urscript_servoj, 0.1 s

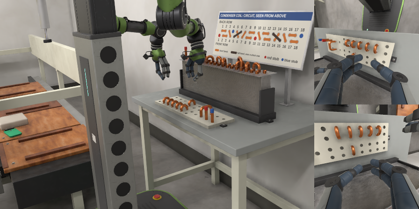R joints -44 3 82 -14 -97 -47, 363 63 157, -1 36 -93, -1 93 36, 18, tips 0 -18 145, 12 17 146, -12 17 146. L joints 6 -26 106 -13 -79 -93, 275 199 152, 0 -46 -89, -1 89 -46, 18, tips 0 18 145, 12 -17 147, -12 -17 147. Torso joints 834. Base. Camera -520 -1291 522, 43 86 -29, 88 -46 -7
servoj([-0.7599, 0.0442, 1.4247, -0.2398, -1.6966, -0.8240]) # right
rq_move(219) # right
set_thumb([0.000, -0.018, 0.145]) # right
set_index([0.012, 0.017, 0.146]) # right
set_middle([-0.012, 0.017, 0.146]) # right
servoj([0.0965, -0.4623, 1.8466, -0.2208, -1.3704, -1.6189]) # left
rq_move(219) # left
set_thumb([0.000, 0.018, 0.145]) # left
set_index([0.012, -0.017, 0.147]) # left
set_middle([-0.012, -0.017, 0.147]) # left
set_torso([0.834])
set_base([0.000, 0.000, 0.0000])

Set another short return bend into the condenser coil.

servoj([-0.7346, 0.0124, 1.2474, -0.2007, -1.4446, -0.8027]) # right
set_index([0.012, 0.016, 0.146]) # right
servoj([0.0981, -0.4048, 1.5916, -0.1906, -1.1763, -1.5819]) # left
rq_move(218) # left
